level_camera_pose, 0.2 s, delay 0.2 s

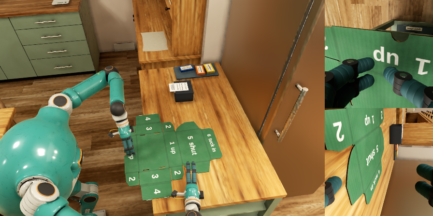R 96 969 553, 4 26 97, -2 -97 26, 90, tips 0 -54 145, 12 53 146, -12 53 146. L -184 1013 707, 22 88 -43, -4 45 89, 10, tips 0 14 146, 12 -14 147, -12 -13 147. Base. Camera 1898, -2 71 71, 100 3 0
R524742388504526597498403526090t500500500i500500500m500500500 L454753427522588457496545589010t500500500i500500500m500500500 B500500500

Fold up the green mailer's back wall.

R524742390504523597499403523090i500501500 L453761426522587456495546589011t500500499
